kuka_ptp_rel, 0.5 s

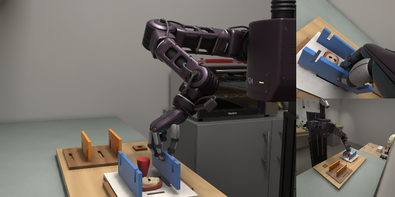R joints 97 -2 -115 109 54 -81 123, 423 118 101, 0 2 -100, 100 -3 0, 4, tips 12 29 105, 21 44 106, 6 47 105, -9 35 50, -18 34 45. Torso joints 635. Base. Camera 637 905 356, -21 -97 -14, -98 22 0

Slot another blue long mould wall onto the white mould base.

PTP_REL {A1 -1.56, A2 -0.10, A3 -1.15, A4 -0.27, A5 -2.34, A6 0.43, A7 0.93}
GRIP(0.4)
